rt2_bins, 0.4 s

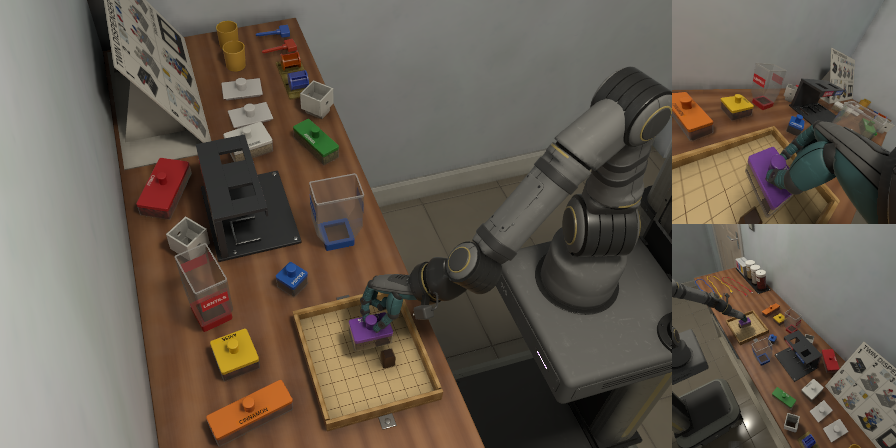R 461 18 942, 38 19 -90, 47 -88 1, 4, tips 14 27 105, 13 52 105, 6 37 55. Base. Camera 696 618 1962, -18 -62 -77, -96 28 -1

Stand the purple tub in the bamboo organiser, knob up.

0 128 128 121 128 128 128 255 128 128 128 128 128 128 128 128 128 128 128 128
